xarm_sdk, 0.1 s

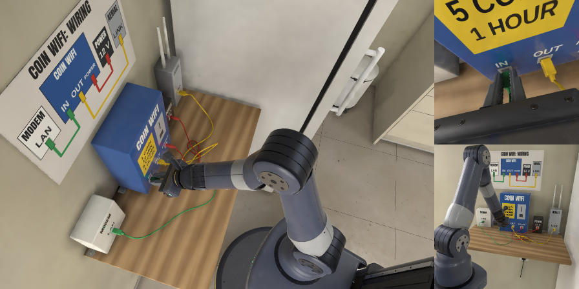R 576 54 60, 72 19 -67, 26 -97 0, 14. Camera 232 288 988, 23 -43 -87, -84 -53 4
arm.set_servo_cartesian([576.1, 53.5, 59.5, 179.7, -48.2, 15.2])
arm.set_gripper_position(108)

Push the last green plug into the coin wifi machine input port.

arm.set_servo_cartesian([582.6, 55.0, 59.5, 179.8, -48.3, 15.1])
arm.set_gripper_position(60)
